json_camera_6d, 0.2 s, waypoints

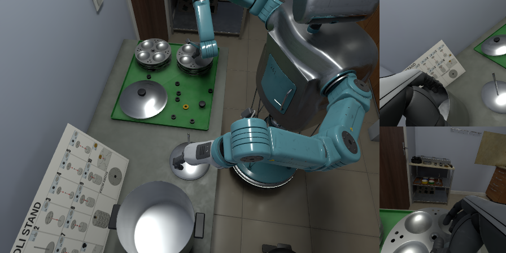R 34 -365 1271, -45 19 87, 51 -74 43, 16, tips 17 25 106, 17 69 107, 6 44 74. L 35 96 665, 14 44 89, 99 2 -17, 96, tips 15 12 123, 21 -106 124, 4 -106 125. Base. Camera 989, -2 -52 -86
{"right": {"position": [0.034, -0.365, 1.271], "rotation": [-0.732, -0.640, -0.234, 0.514, -0.744, 0.427], "gripper": 0.016, "thumb": [0.017, 0.025, 0.106], "index": [0.017, 0.069, 0.107], "middle": [0.006, 0.044, 0.074]}, "left": {"position": [0.035, 0.096, 0.665], "rotation": [0.094, -0.897, 0.433, 0.986, 0.023, -0.167], "gripper": 0.096, "thumb": [0.015, 0.012, 0.123], "index": [0.021, -0.106, 0.124], "middle": [0.004, -0.106, 0.125]}, "base": [0.000, 0.000, 0.000]}

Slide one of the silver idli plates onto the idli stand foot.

{"right": {"position": [0.025, -0.362, 1.289], "rotation": [-0.729, -0.644, -0.232, 0.518, -0.740, 0.429], "gripper": 0.016, "thumb": [0.017, 0.025, 0.106], "index": [0.017, 0.069, 0.108], "middle": [0.006, 0.044, 0.075]}, "left": {"position": [0.035, 0.097, 0.665], "rotation": [0.094, -0.897, 0.432, 0.986, 0.023, -0.167], "gripper": 0.096, "thumb": [0.015, 0.012, 0.123], "index": [0.021, -0.106, 0.124], "middle": [0.004, -0.106, 0.125]}, "base": [0.000, 0.000, 0.000]}
